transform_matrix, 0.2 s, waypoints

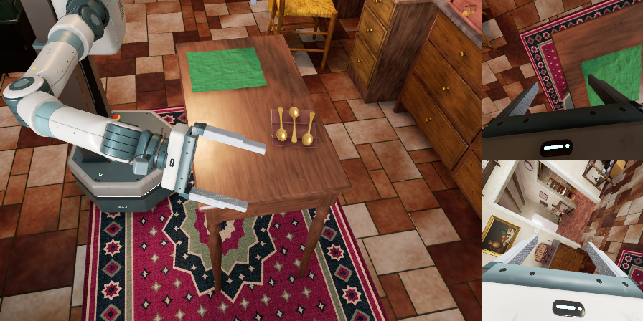R 588 -925 520, 96 -23 -16, -23 -32 -92, 128. L 650 193 335, 0 0 -100, 0 -100 0, 128. Base. Camera 547 -1385 1122, 3 64 -76, 100 -2 2
right matrix: -0.155 -0.231 0.960 0.588 -0.921 -0.318 -0.226 -0.925 0.358 -0.919 -0.163 0.520; gripper: 0.128
left matrix: 1.000 0.001 -0.002 0.650 0.001 -1.000 0.002 0.193 -0.002 -0.002 -1.000 0.335; gripper: 0.128
base: 0.000 0.000 0.000

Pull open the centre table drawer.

right matrix: 0.071 -0.287 0.955 0.591 -0.882 -0.466 -0.074 -0.853 0.466 -0.837 -0.286 0.493
left matrix: 1.000 0.001 -0.001 0.650 0.001 -1.000 0.001 0.193 -0.001 -0.001 -1.000 0.336
